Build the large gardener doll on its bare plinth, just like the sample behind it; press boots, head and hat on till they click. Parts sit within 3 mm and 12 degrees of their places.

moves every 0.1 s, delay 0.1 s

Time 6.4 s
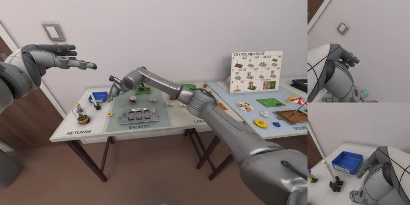C538 R431596381439577479469501595019t515526634i516575635m507547580r489543572e554572340 L449521330561517577577512437104t509510633i525388635m507387635r489387631e375487228

R478506506502496498500
R487503503502498499500
hold
hold
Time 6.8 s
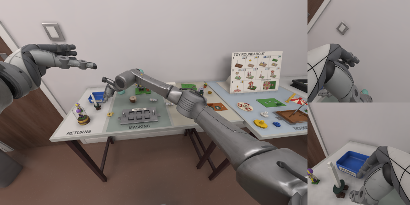C538 R423598384443579478464500593019t515526634i516575635m507547580r489543572e542571338 L449521330561517577577512437104t509510633i525388635m507387635r489387631e375487228

hold
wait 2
R501498498
R502497498
hold
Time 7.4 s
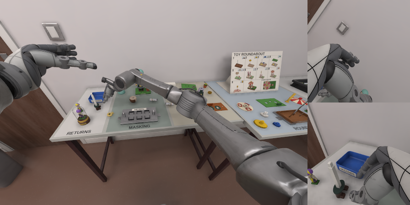C538 R423598384443579478465500594019t515526634i516575635m507547580r489543572e542571338 L449521330561517577577512437104t509510633i525388635m507387635r489387631e375487228

hold
hold
R489505495
R478511491
